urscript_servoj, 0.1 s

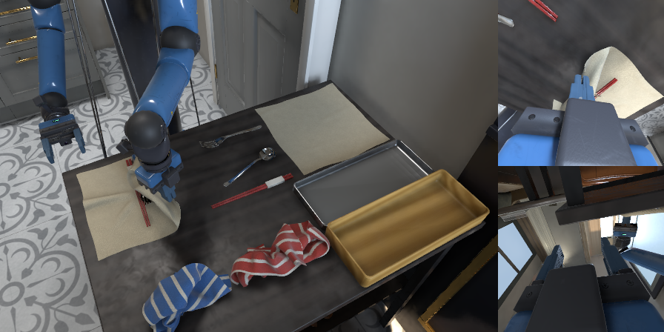R joints -5 -27 76 -35 47 -155, 354 -98 41, 87 50 0, -50 87 0, 70. L joints -2 9 88 -1 -100 57, 486 203 48, -4 2 -100, 82 -58 -5, 2. Torso joints 704. Base. Camera 1026 428 790, -65 -4 -76, -5 100 -1
servoj([-0.0833, -0.4762, 1.3235, -0.6106, 0.8266, -2.7004]) # right
rq_move(64) # right
servoj([-0.0424, 0.1645, 1.5395, -0.0203, -1.7479, 0.9960]) # left
rq_move(249) # left
set_torso([0.704])
set_base([0.000, 0.000, 0.0000])

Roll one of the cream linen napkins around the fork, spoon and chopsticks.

servoj([-0.0602, 0.2104, 1.5046, -0.0327, -1.7878, 1.0636]) # left
rq_move(244) # left
set_base([0.000, 0.000, 0.0001])
